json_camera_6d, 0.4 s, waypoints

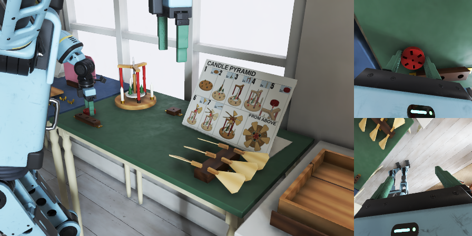R -12 -148 714, 0 91 41, 34 38 -86, 110. L -410 -35 1546, 0 91 42, 49 37 -79, 57. Base. Camera 613, 0 -91 -41
{"right": {"position": [-0.012, -0.148, 0.714], "rotation": [0.939, -0.139, 0.314, 0.343, 0.385, -0.857], "gripper": 0.110}, "left": {"position": [-0.410, -0.035, 1.546], "rotation": [0.870, -0.206, 0.449, 0.494, 0.367, -0.789], "gripper": 0.057}, "base": [0.000, 0.000, 0.000]}

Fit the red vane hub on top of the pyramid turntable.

{"right": {"position": [-0.012, -0.148, 0.714], "rotation": [0.939, -0.139, 0.314, 0.343, 0.385, -0.857], "gripper": 0.110}, "left": {"position": [-0.397, -0.081, 1.536], "rotation": [0.846, -0.223, 0.484, 0.533, 0.357, -0.767], "gripper": 0.047}, "base": [0.000, 0.000, 0.000]}
